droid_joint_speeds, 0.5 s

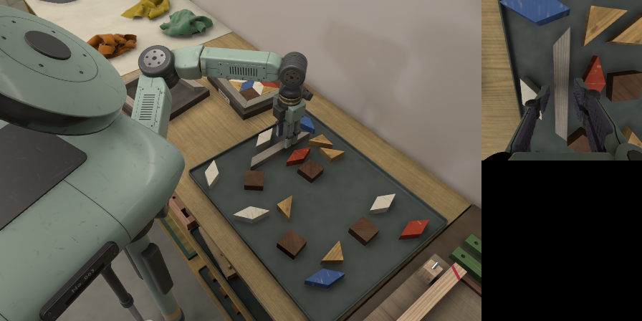R joints -38 108 83 105 71 92 -48, 680 -141 63, 0 0 -100, -35 -94 0, 40. Torso joints 611. Base. Camera -64 -473 882, 54 36 -76, 55 -83 -1

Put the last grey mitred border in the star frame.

[0.00, -0.05, 0.07, 0.05, 0.07, -0.07, -0.02, 0.67, 0.000, 0.000, 0.000, 0.000]
